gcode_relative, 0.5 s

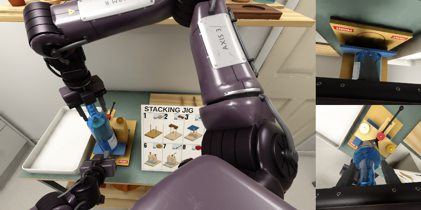R 483 -163 1139, 0 -1 -100, -18 -98 1, 56. L 445 -125 935, 58 -57 -58, 70 72 0, 0. Base. Head -49 46. Camera 107 -60 1512, 45 -52 -72, -75 -66 0

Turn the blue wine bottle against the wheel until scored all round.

T1 G91 G1 X0.1 Y-0.2 Z0.1 A0.0 B0.0 C-0.3 S15.7
T2 G91 G1 X0.0 Y0.0 Z0.0 A0.0 B0.0 C0.0 S0.2
